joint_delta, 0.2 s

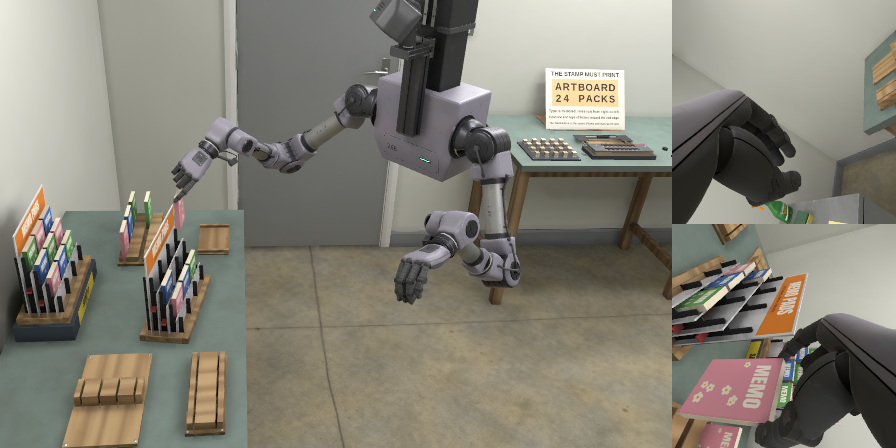R joints 16 41 113 34 -67 -35, 581 -459 259, 47 -45 -76, 77 64 10, 47, tips 15 5 124, 24 89 126, 5 44 64, -12 42 58, -28 39 52. L joints 9 25 131 11 -69 0, 539 354 293, 55 22 -81, -83 24 -50, 14, tips 15 -32 124, 22 -62 125, 5 -61 125, -12 -62 122, -31 -63 110. Torso joints 463. Base. Camera 1601 1037 1189, -66 -57 -50, -68 73 6

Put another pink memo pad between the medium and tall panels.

R551370546391382481485t501508500i499492500m500500500r500499501l500500500 L500501500501501501501t500500500i500499500m500500500r500500500l500500500 B500500500
